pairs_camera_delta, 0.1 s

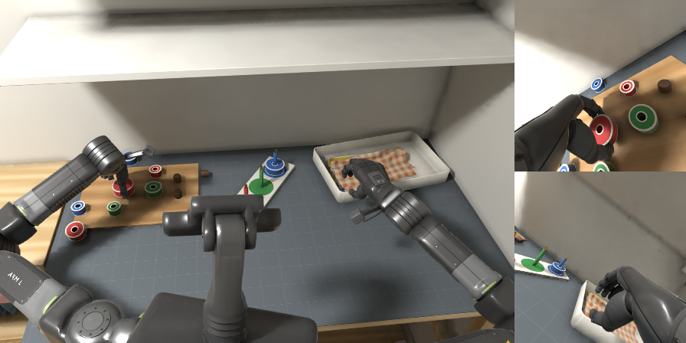R 239 30 1090, -20 20 96, -24 -96 15, 30, tips 15 24 124, 21 69 125, 4 69 125, -13 70 122, -28 72 109. L -371 40 1172, -1 75 66, 30 64 -71, 50, tips 15 -13 125, 24 -78 126, 6 -79 126, -10 -42 57, -22 -42 51. Base. Camera 855, 1 -74 -67

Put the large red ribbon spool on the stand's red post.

R: position x=+0 y=+0 z=+0 grip=-1 thumb thumb_x=+0 thumb_y=+0 thumb_z=+0 index index_x=+0 index_y=+1 index_z=+0 middle middle_x=+0 middle_y=+0 middle_z=+0 ring ring_x=+0 ring_y=+0 ring_z=+0 little little_x=+0 little_y=+0 little_z=+0 | L: position x=+14 y=-29 z=-29 rotation rx=-0.1 ry=+0.8 rz=+0.7 grip=-15 thumb thumb_x=+1 thumb_y=-18 thumb_z=-3 index index_x=-1 index_y=+9 index_z=-1 middle middle_x=+0 middle_y=+10 middle_z=-2 ring ring_x=+0 ring_y=+0 ring_z=+0 little little_x=+1 little_y=+1 little_z=+0 | base forward=+0 left=+0 turn_left=+0.0
